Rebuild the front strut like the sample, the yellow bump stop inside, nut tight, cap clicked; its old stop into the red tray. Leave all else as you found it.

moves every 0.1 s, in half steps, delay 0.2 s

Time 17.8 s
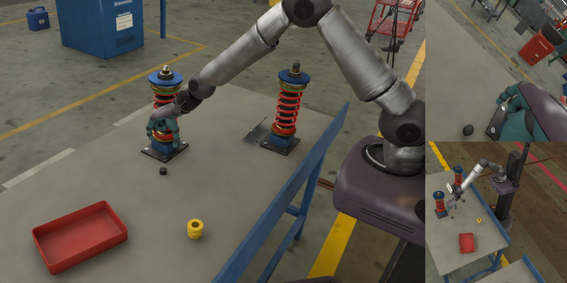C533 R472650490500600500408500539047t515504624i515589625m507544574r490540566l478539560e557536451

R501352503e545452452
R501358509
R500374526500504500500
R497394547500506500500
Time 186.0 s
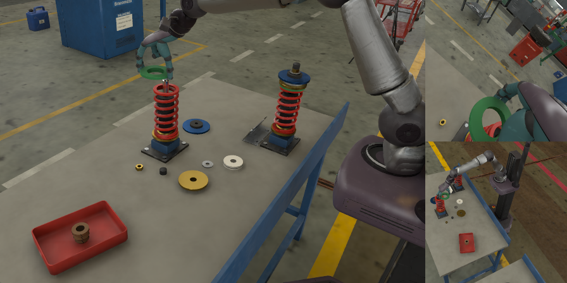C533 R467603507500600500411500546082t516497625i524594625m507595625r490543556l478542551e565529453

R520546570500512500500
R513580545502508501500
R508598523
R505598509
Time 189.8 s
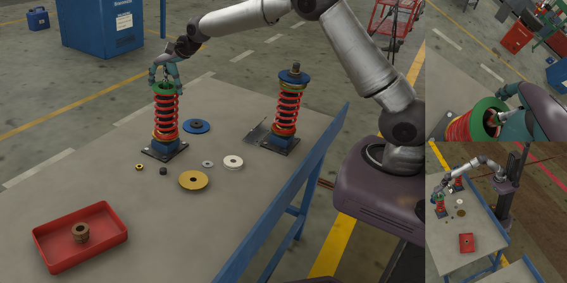C533 R470627524500600500416501555096t515488623i523604625m506604625r490541561l478540556e559538462

Rr500500502
hold
Rr500500501l501500501
Rr500499501
hold
Rr500499501l500499501
hold
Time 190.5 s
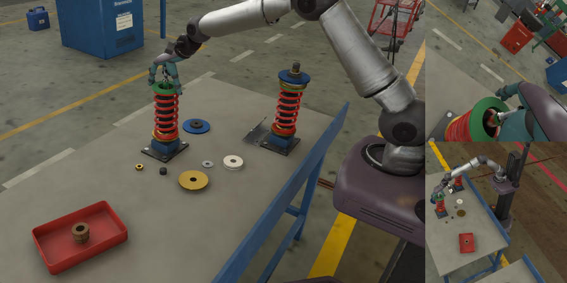C533 R470627524500600500416501555096t515489624i523605625m506604625r490540566l478539560e559538462

hold
R502490501t500498499i500501499m500502500
R502478501
R502452501
R503428499i500501500
R505402498
R506386496
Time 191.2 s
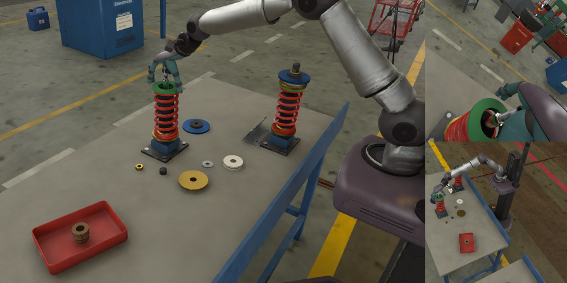C533 R470623524500600500416501555096t515488623i523605624m506606625r490540566l478539560e560537461

R513388484500498500500
R521406470500496500500
R536442446500494500500
R547476425500492500500
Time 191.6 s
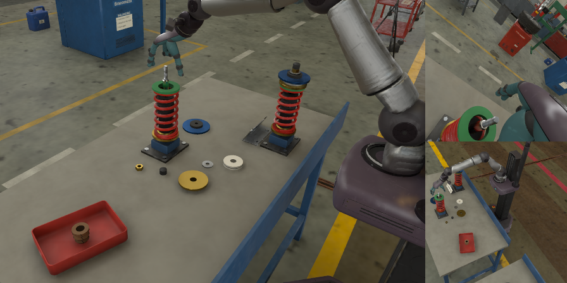C533 R471606523500600500416500555096t515487623i523606624m506606625r490540566l478539560e565531458

R559508403500490500500
R566530391500488500500
R571542385500486500500
R574548384500486500500
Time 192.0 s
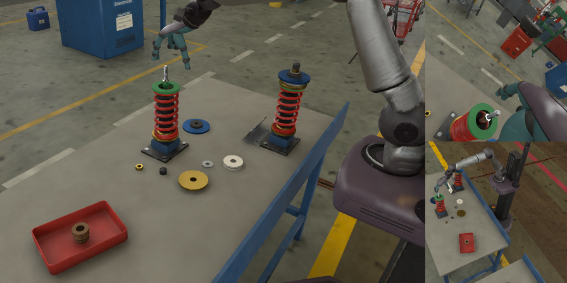C533 R478602511500600500414500551096t515487623i523606624m506606625r490540566l478539560e574523450

R574550384500486500500
R571554389500486500500
R562566400498488499500
R552580418498490499500
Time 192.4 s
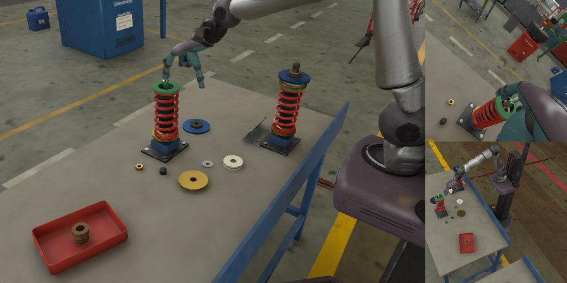C533 R489610493500600500410500544096t515487623i523606624m506606625r490540566l478539560e584516444

R538600442
R525616463500496500500
R514630482
R508638492500498500500
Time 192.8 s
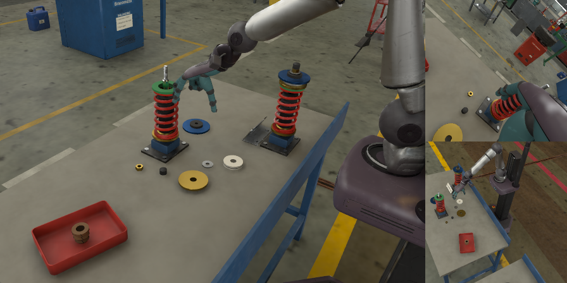C533 R496623480500600500408500540096t515487623i523606624m506606625r490540566l478539560e584516443

R505644498
R504644500
R504644500
R503640499e424584572
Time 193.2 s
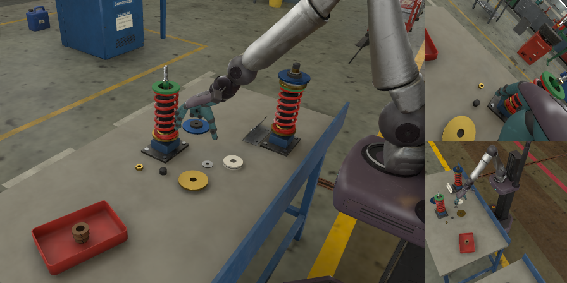C533 R497645479500600500408500539096t515487623i523606624m506606625r490540566l478539560e572524452

R503626499
R503608499
R503580499
R503554499
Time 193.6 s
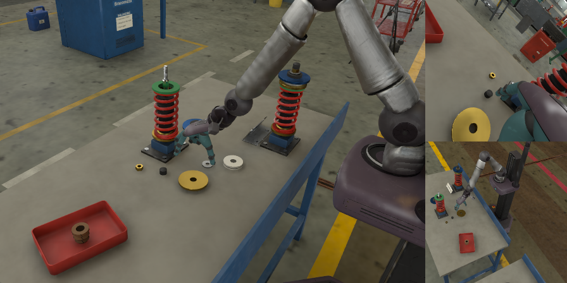C533 R497667479500600500408500539096t515487623i523606624m506606625r490540566l478539560e561537462

R502530501
hold
hold
hold
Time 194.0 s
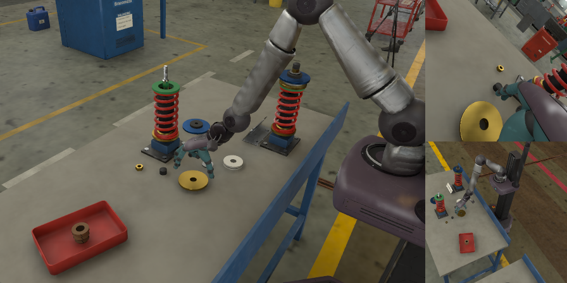C533 R497676479500600500408500539096t515487623i523606624m506606625r490540566l478539560e557543466

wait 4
R503506499
R503514499
R503526499
R502532501
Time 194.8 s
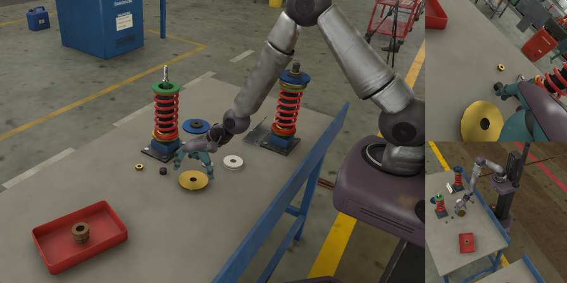C533 R497677479500600500408500539096t515487623i523606624m506606625r490540566l478539560e557543466

R504536502
R504534502
R504528500
R502518501
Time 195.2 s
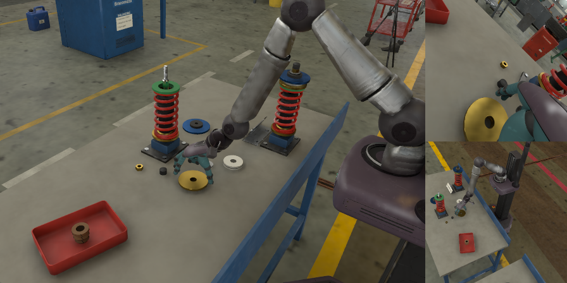C533 R498682479500600500408500539096t515487623i523606624m506606625r490540566l478539560e554548468

hold
hold
hold
Rt500511502i500492501m500494500
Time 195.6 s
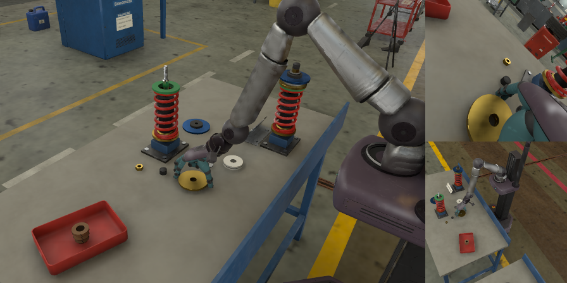C533 R498685479500600500408500539096t515487623i523606624m506606625r490540566l478539560e553550469

Rt500517502i500484501m500488500
R503498499m500488500
Rt500503500i500498500m500494500
Rt500510502i499495502m500498501r500500499l501500499
Rt500519502i499490503m500493501r500500497l501500497
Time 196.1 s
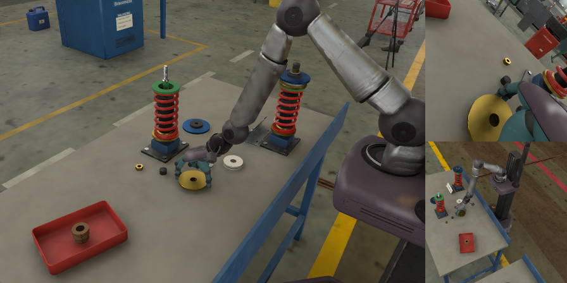C533 R498685479500600500408500539089t515495624i524599624m506599625r490540566l478539560e553550469

Rt500527502i499486503m500490501
Ri499486502m500489500r500500497
Rt501525501r500500497l501501497
hold
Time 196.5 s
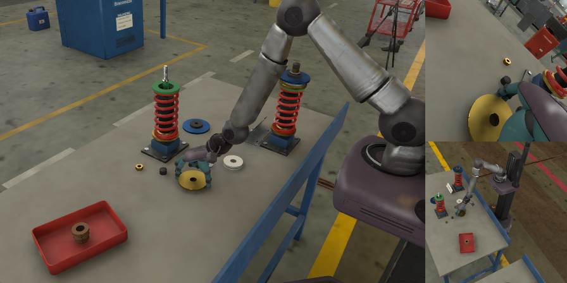C533 R498685479500600500408500539088t515496624i524599625m506599626r490540563l479539557e553550469

Rr500500497
Rt502524501r500501497l500500498
hold
Rr500501497l500500498
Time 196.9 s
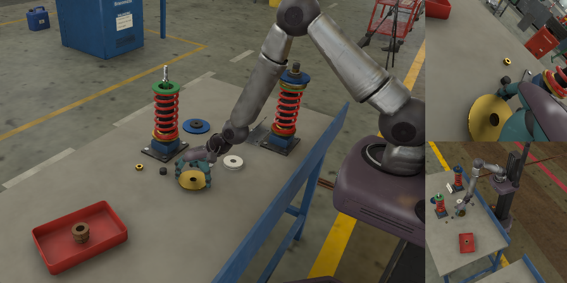C533 R498685479500600500408500539088t515496624i524599625m506599625r490540560l479540554e553550469

R502490501
R502476501
R502452501r500501499l500501499
R502426501
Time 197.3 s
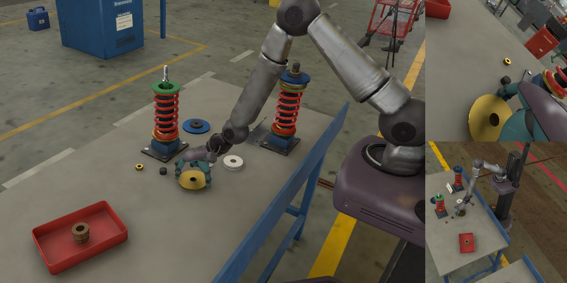C533 R498684479500600500408500539088t516496624i524599625m506599625r490541557l479540552e554549468

R502398501
R503376499i498486502r499501499l500501499
R502360501
R502354501
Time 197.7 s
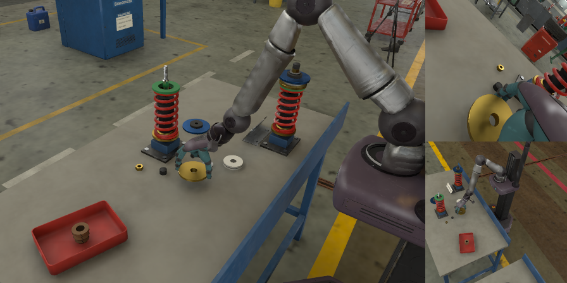C533 R497670479500600500408500539088t516496624i524599625m506599625r490542556l478541551e560538463

R502352501
R502352501
R503350499
R502352501
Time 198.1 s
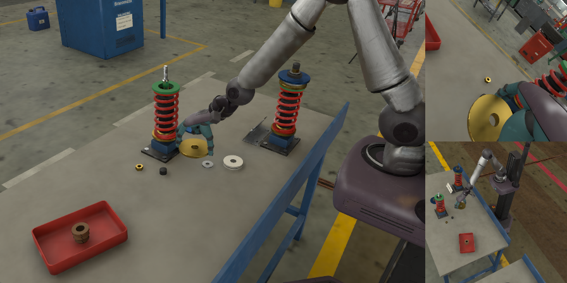C533 R497648479500600500408500539088t516496624i524599625m506599626r490542556l478542551e572524453

R498358510500502500500
R490368524
R477382544500506500500
R466398564500508500500
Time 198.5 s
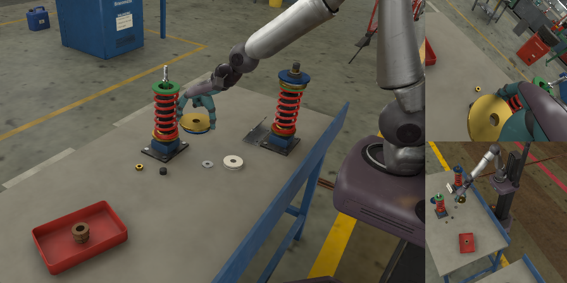C533 R497626480500600500408500539088t516496624i524599625m506599625r490542556l478542551e584516443

R453414584500510500500
R444426600500512500500
R440434611500512500500
R438438615500512500500
